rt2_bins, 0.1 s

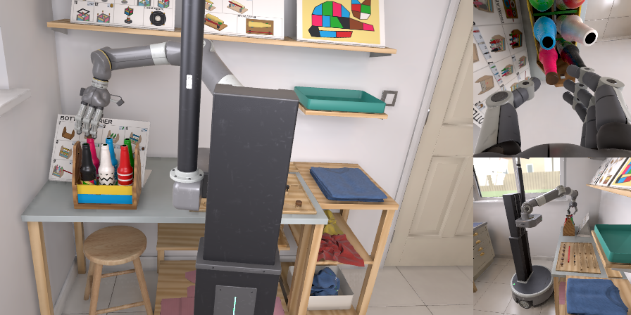R 456 605 293, -11 21 -97, -99 0 12, 45, tips 0 -35 176, 30 35 178, 0 33 179, -30 35 178. Base. Camera -971 51 814, 92 -2 -38, 1 -100 9

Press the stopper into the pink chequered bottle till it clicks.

0 136 128 128 128 131 127 179 128 128 128 128 128 128 128 128 128 128 128 128 128 128 128
